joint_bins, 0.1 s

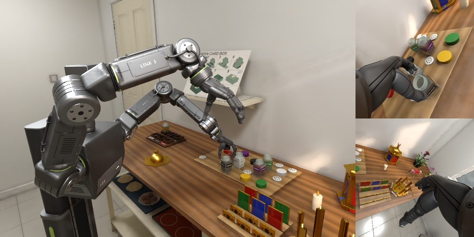R joints 151 15 -130 66 126 -73 37, 567 -107 1299, 0 0 -100, 100 0 0, 81, tips 13 -10 103, 18 89 104, 3 90 105, -11 90 102, -24 88 86. L joints -42 134 21 101 75 -43 81, 571 363 957, -1 0 -100, -90 -43 0, 59, tips 13 -3 105, 20 -75 105, 5 -75 105, -8 -33 56, -18 -33 50. Torso joints 672. Base. Camera 597 -741 1491, -23 93 -29, 97 22 -5

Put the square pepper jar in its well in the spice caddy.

128 128 128 128 128 128 128 255 128 128 128 128 128 128 128 128 128 128 128 128 128 128 128 127 128 128 128 128 128 128 126 128 126 128 128 132 128 128 131 128 128 128 128 128 128 128 128 128 128 128
